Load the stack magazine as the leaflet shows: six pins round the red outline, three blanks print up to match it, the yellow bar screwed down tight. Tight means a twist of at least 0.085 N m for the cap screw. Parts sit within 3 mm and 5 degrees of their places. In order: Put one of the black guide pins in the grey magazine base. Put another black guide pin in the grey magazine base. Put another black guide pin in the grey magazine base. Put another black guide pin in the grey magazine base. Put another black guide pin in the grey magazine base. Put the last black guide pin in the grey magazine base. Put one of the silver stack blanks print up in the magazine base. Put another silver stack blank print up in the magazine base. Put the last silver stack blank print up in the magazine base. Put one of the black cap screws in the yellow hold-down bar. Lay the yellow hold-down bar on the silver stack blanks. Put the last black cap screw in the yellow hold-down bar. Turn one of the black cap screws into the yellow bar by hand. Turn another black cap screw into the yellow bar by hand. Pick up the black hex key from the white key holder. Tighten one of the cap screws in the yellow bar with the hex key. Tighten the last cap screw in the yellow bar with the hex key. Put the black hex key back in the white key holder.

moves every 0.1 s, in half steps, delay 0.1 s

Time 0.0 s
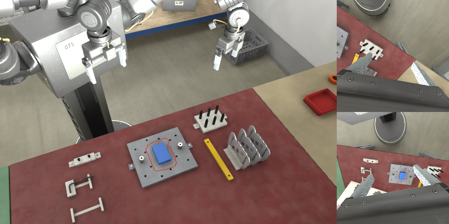C552 R454645406500600500574500568110e399564370 L564671450500600500573500568110e543588508

hold
R500496500 L500496500
R500486500e500486500 L500486500e500486500
R498472501e502470499 L500472500e500470500
R498460501e500458500 L500458500e500458500
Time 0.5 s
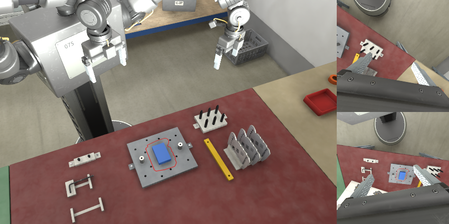C552 R454643406500600500574500568110e399563370 L564669450500600500573500568110e542587508

R498450501e497454502 L498450501e497454500
R500446500e495454504 L497446500e497452500
R499452498e498456501 L500452500e497456500
R499458498e500458500 L500458500e500458500
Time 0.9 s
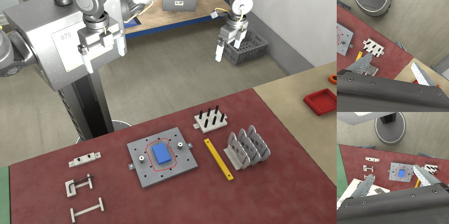C552 R454632406500600500574500568110e399553370 L564658450500600500573500568110e542578508

R500460500e500458500 L500460500e500458500
R500460500e502460499 L500460500e500460500
R500456500e500458500 L500456500e500458500
R500456500e500456500 L499456498e500458500
